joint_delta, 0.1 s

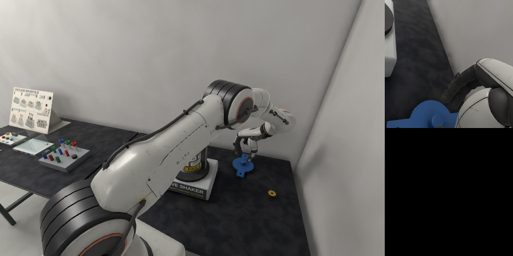R joints 22 63 57 23 72 -123, 769 -135 81, 0 1 -100, 52 86 1, 45, tips 21 33 176, 34 100 178, 9 100 178, -14 57 94, -30 55 85. Torso joints 583. Base. Camera -13 -227 671, 77 39 -50, 45 -89 0

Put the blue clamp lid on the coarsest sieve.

R501521495510488491494t500505500i500498500m500498500r500500499l500500499
